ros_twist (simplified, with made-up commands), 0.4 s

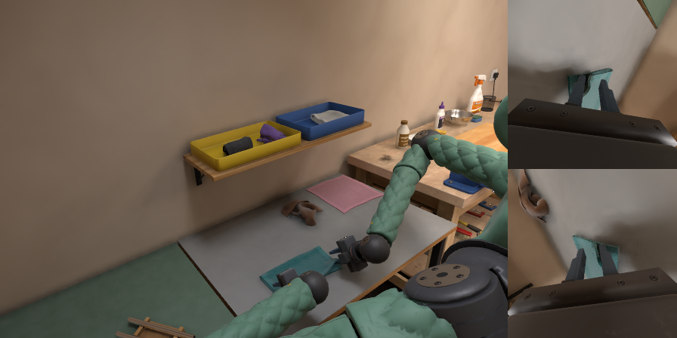R 582 -61 35, 75 -3 -66, -66 2 -75, 26. L 589 194 33, 75 -3 -66, 66 -2 75, 26. Camera -49 678 856, 75 -50 -43, -57 -82 -6

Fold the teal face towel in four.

right_twist: {linear: {x: -0.005, y: -0.054, z: 0.010}, angular: {x: 0.00, y: 0.15, z: 0.00}}
right_gripper: {position: 0.032}
left_twist: {linear: {x: 0.000, y: 0.052, z: 0.010}, angular: {x: 0.01, y: 0.14, z: 0.00}}
left_gripper: {position: 0.030}
